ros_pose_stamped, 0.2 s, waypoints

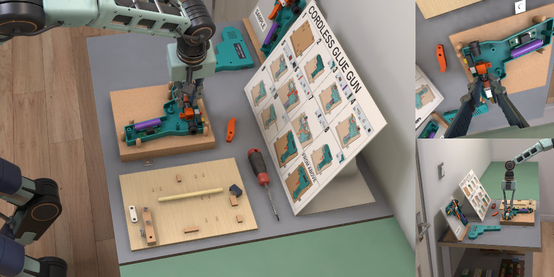R 553 -16 896, 0 26 -97, -100 2 0, 20. Base. Camera 338 -1027 1880, 17 66 -73, 97 -23 3
pose: {position: {x: 0.5532, y: -0.0155, z: 0.8962}, orientation: {x: -0.695, y: 0.707, z: 0.093, w: 0.093}}
gripper: {position: 0.0196}
base: {forward: 0.0000, left: 0.0000, turn_left: 0.000}

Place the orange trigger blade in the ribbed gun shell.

pose: {position: {x: 0.5570, y: -0.0175, z: 0.9112}, orientation: {x: -0.692, y: 0.711, z: 0.089, w: 0.090}}
base: {forward: 0.0001, left: 0.0001, turn_left: 0.000}
